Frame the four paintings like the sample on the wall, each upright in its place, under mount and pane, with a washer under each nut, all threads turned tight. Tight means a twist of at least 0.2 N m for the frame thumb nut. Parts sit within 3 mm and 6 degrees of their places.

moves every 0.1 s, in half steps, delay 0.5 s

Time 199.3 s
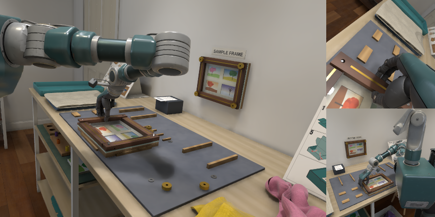C516 R445584490500600501438499579025t514527624i523567625m506567625r490543556l479539553e505507409

Rt500499500i500501500m500501500l500501500
R497500499l500501499
Rt500499500i500502500m500502500
Rt500499500i500503500m500503500
R497500499t500496500i500505500m500505500r500500501l501500501
Rt501495500m500505500r500498503l501500502
Rt501496500r500498507
Ri500501500r500499504l500500504
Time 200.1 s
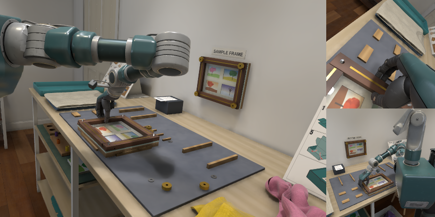C516 R445585490500600501438499579028t514524624i523568624m506568625r490544556l479539554e505508410

Ri501501501r500497504
Rr500498504l500500503
R497498499
R497484499l500500501
R497466499r500501501
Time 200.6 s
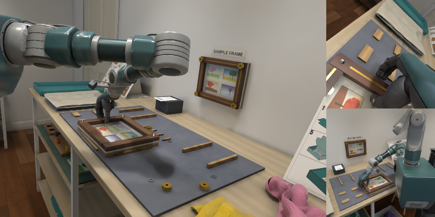C516 R445585490500600501438499579039t515520624i523573625m506574625r490542559l479539555e505508410

R497456499r500501501
R496456497
R499470498
hold
R497498499
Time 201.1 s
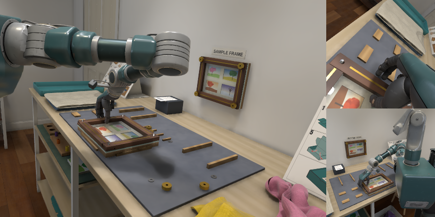C516 R445584490500600501438499579040t515519624i524574625m506574625r490539565l479539559e505507410

hold
hold
hold
B500501498
B498505489
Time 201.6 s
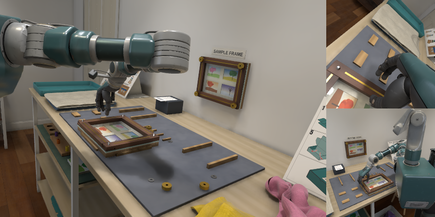C516 R445576490500600501438499579040t515519624i524574625m506574625r490540566l478539559e505506406

B496512475
B494521459
R494496496502500499500 B493528445
R495498498 B492533435
B491536428
B490538424
B491538423
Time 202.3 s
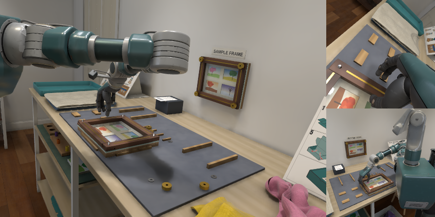C516 R446576488500600501441499580040t515519624i524574625m506574625r490540566l478539559e503506402

B491537426
B492533432
B493529442
B494523453
B496516468
